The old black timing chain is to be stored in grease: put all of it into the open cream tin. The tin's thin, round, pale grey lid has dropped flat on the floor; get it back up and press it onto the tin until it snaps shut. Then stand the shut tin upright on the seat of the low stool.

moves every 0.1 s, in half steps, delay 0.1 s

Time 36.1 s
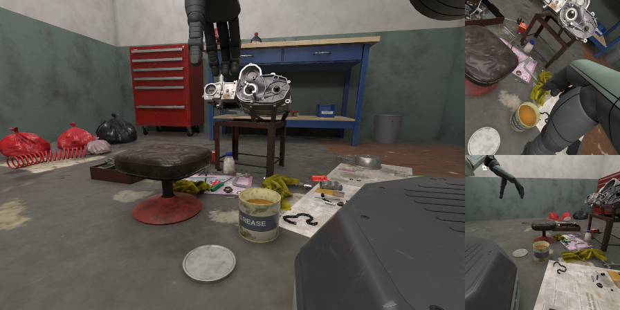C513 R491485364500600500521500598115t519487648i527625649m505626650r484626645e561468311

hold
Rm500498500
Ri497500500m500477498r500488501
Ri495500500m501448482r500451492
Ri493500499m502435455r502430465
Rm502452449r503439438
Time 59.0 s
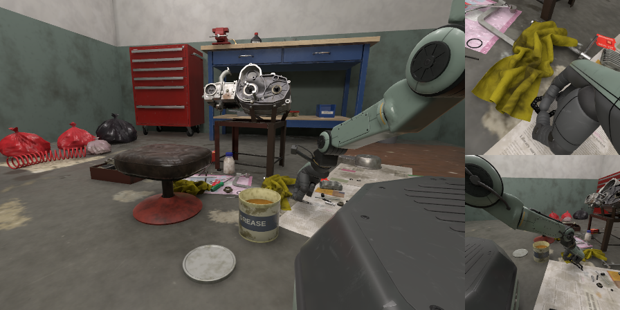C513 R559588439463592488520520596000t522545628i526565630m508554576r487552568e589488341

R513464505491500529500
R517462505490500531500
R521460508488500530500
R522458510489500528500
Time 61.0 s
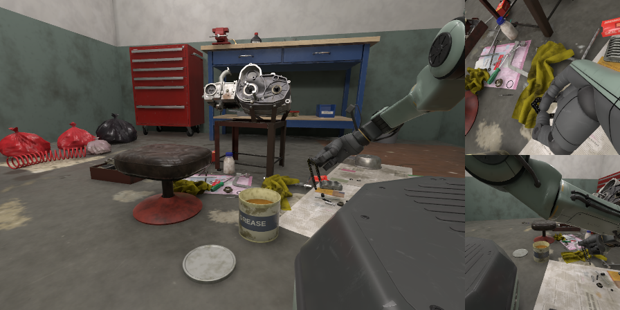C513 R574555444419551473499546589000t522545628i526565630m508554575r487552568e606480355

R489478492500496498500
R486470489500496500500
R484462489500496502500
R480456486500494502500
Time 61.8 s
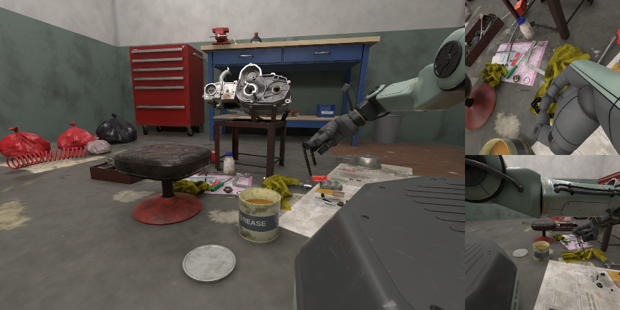C513 R565537437422552464490546588000t522545628i526565630m508554575r487552568e601486345

R453448467500484502500
R450454464498482502500
R446462461498480502500
R444468461500482502500
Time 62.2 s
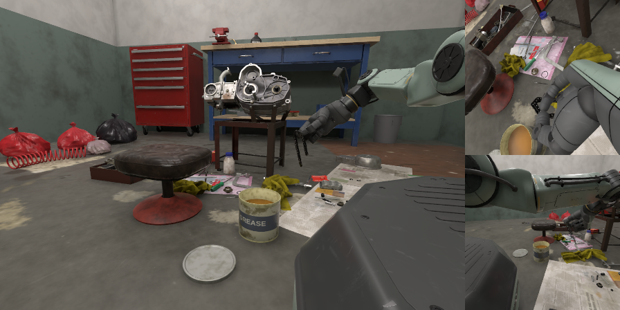C513 R554527429428552454479546586000t522545628i526565630m508554575r487552568e597488342

R441474458500482500500
R441482456500482500500
R439490456500484502500
R439494456500486502500
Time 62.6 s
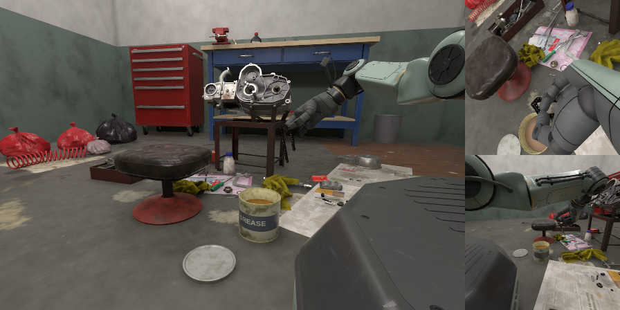C513 R541523419434552446468546583000t522545628i526565630m508554575r487552568e593489338

R441496456500488502500
R445498459500488502500
R452500465500490500500
R457502468498494500500
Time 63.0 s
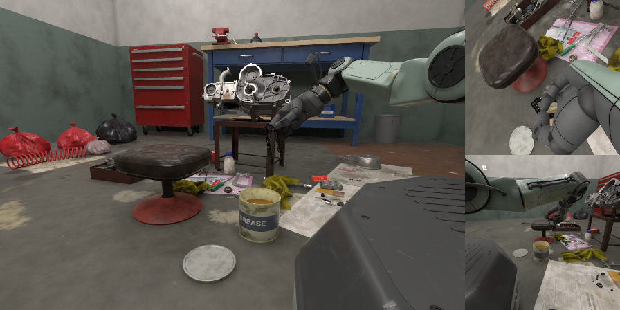C513 R529523409439552440460546580000t522545628i526565630m508554575r487552568e590491334

R464500473500496502500
R471498478500496502500
R477500483
R484500487500498500500
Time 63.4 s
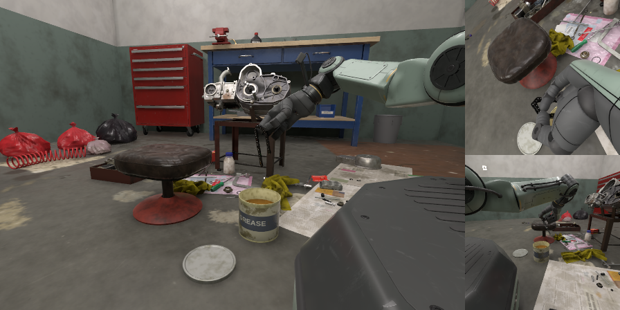C513 R522523404441551438458546578000t522545628i526565630m508554575r487552568e588492332

hold
R498498500
hold
R500500500
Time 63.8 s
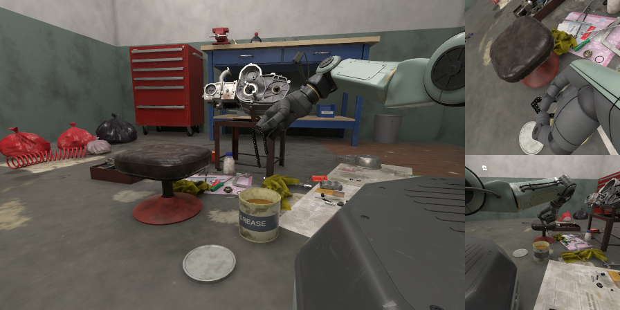C513 R521523403441551438457546578000t522545628i526565630m508554575r487552568e588492331

R500502500
R500508500
R502518500
R502530502
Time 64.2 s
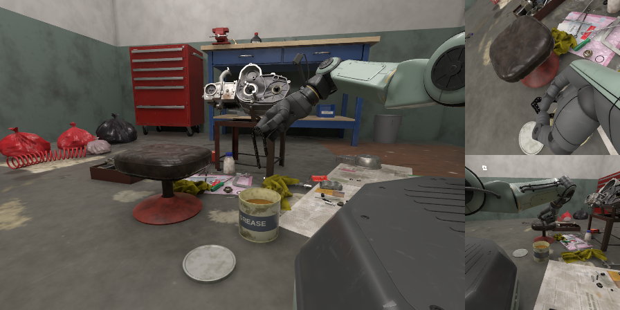C513 R521525403441551438457546578000t522545628i526565630m508554575r487552568e588492331

R502538502
R502548502
R502558500
R502564500505500495500
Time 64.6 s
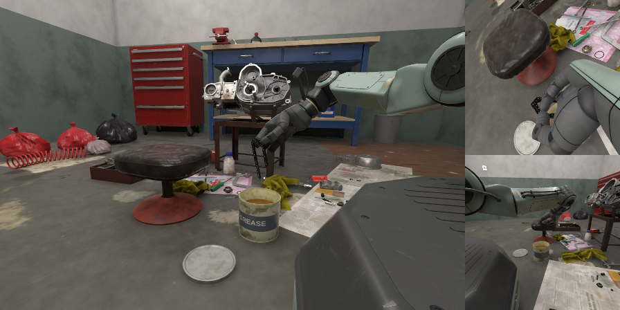C513 R521536404441551437457546578000t522545628i526565630m508554575r487552568e588492332

R500564500510502490500
R498558500517502485500
R498550498522500480500
R498542498524500478500
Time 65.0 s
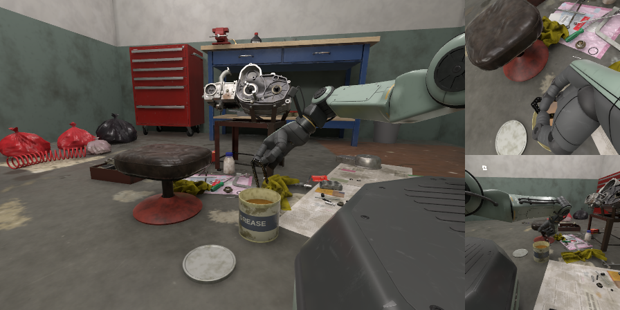C513 R521549404447564444462541583000t522545628i526565630m508554575r487552568e587493328

R497540495526500478500
R496536497524500478500
R497536495522502480500
R498534498519502483500
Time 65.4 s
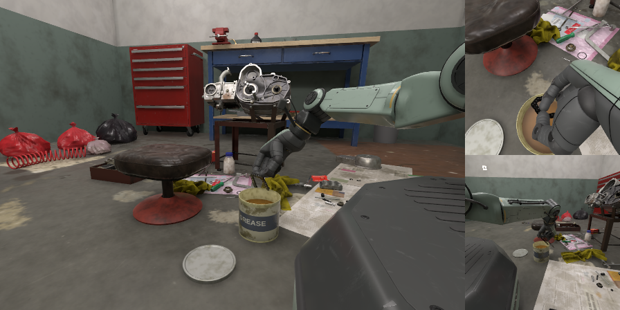C513 R521558404459580457468532589000t522545628i526565630m508554575r487552568e587494322

R499534496517500487500
R498526498512500490500
R498520498507500493500
R498512500
